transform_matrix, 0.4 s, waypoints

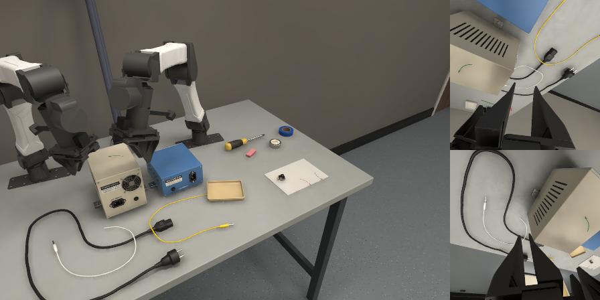R 348 -142 188, 8 16 -98, -74 67 5, 15. L 371 43 196, 18 -32 -93, 89 45 1, 34. Camera 1094 -17 680, -77 32 -56, 39 92 0
right matrix: -0.670 -0.739 0.076 0.348 -0.724 0.672 0.156 -0.142 -0.167 0.050 -0.985 0.188; gripper: 0.015
left matrix: -0.415 0.893 0.176 0.371 0.834 0.450 -0.319 0.043 -0.364 0.014 -0.931 0.196; gripper: 0.034

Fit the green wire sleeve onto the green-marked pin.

right matrix: -0.319 -0.946 0.055 0.293 -0.917 0.322 0.234 -0.076 -0.239 0.024 -0.971 0.210
left matrix: -0.730 0.630 0.267 0.417 0.597 0.777 -0.202 0.117 -0.334 0.012 -0.942 0.179
